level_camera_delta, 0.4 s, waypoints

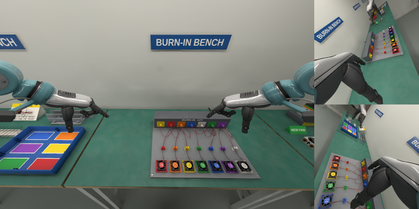R 247 278 264, -3 100 2, -82 -4 58, 72, tips 15 -12 123, 16 106 123, 6 43 74. L -244 278 266, 3 100 2, -82 4 -57, 72, tips 15 12 123, 15 -106 124, 6 -44 74. Base. Head 0 37. Camera 516, 0 60 80, 100 0 0

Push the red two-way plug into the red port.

done
